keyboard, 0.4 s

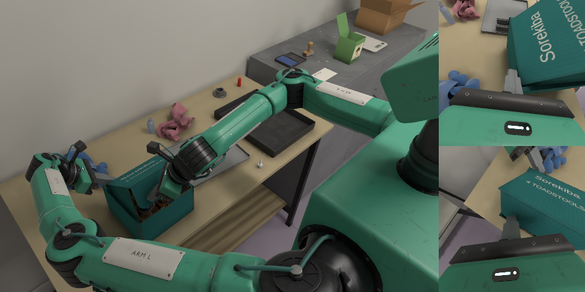R -152 710 563, -59 80 4, 8 1 100, 0. L -309 792 687, 65 64 41, 53 1 -85, 0. Base. Camera 906, 3 68 74, 100 -4 0

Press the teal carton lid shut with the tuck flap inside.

R> a1 f9 w1
